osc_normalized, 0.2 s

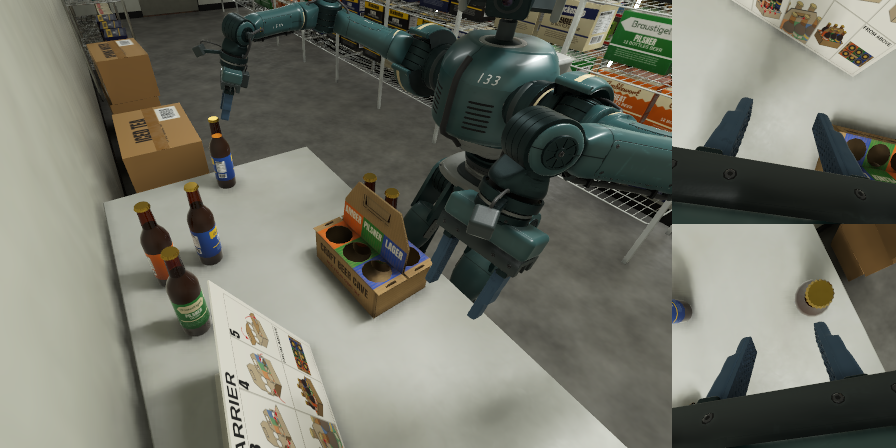R 564 -415 1069, 31 -8 -95, -28 -96 -1, 59. L 506 392 1121, 32 1 -95, 11 -99 2, 61. Base. Camera 804 584 1507, -39 -65 -65, -86 51 1

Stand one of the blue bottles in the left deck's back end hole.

[0.113, -0.246, -0.003, -0.009, 0.025, -0.084, -0.07, 0.000, 0.000, 0.000, 0.000, 0.000, 0.000, -0.11, 0.000, 0.000, 0.000]
